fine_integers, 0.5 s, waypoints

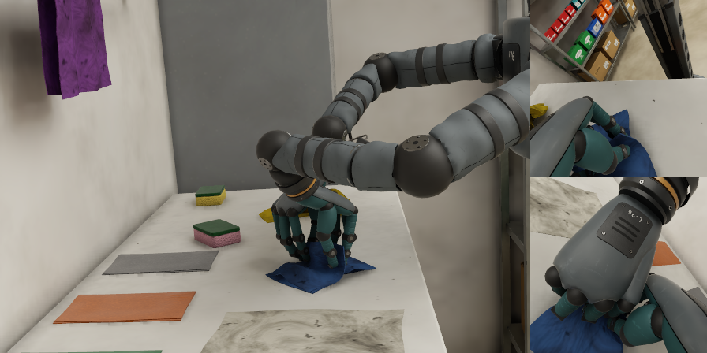R 469 22 29, -8 7 -99, 71 70 -1, 0, tips 18 40 124, 21 55 127, 6 54 126, -13 47 121, -28 49 110. L 415 75 33, 1 1 -100, 71 71 2, 1, tips 15 -35 124, 21 -50 126, 8 -51 125, -13 -47 122, -27 -48 109. Camera 380 1201 401, 13 -97 -19, -99 -11 -8
46941,2197,2931,-11684,-28069,-472,0,1762,3992,12372,2129,5547,12652,573,5417,12637,-1266,4729,12115,-2795,4912,10951,41505,7489,3311,12022,28981,271,97,1548,-3452,12422,2118,-5045,12566,831,-5053,12459,-1281,-4739,12200,-2699,-4774,10891

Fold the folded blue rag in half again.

46877,2330,4756,-11656,-28058,-725,0,2181,7981,9987,1882,2875,11312,515,3914,11854,-1266,4721,12116,-2778,4962,10949,41575,7537,5054,12002,28932,468,0,2139,-7844,9920,1801,-2448,11166,509,-4070,11904,-1101,-4156,11864,-2726,-4841,10912
